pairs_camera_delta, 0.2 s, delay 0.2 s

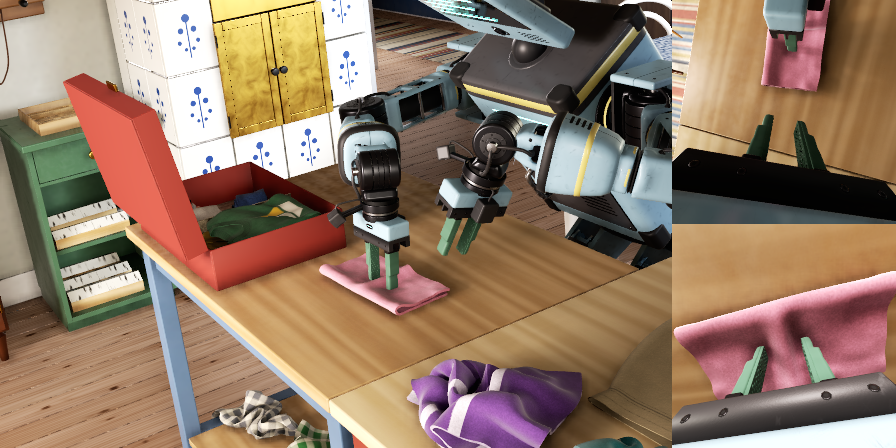R 86 98 1783, 6 93 36, -55 -27 79, 45. L 195 36 1609, -27 81 52, 86 -3 51, 29. Base. Camera 791, -11 -92 -38

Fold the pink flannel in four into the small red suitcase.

R: position x=+3 y=+2 z=+3 rotation rx=+0.4 ry=+0.0 rz=+0.0 grip=-19 | L: position x=+0 y=+0 z=+0 | base forward=+0 left=+0 turn_left=+0.0
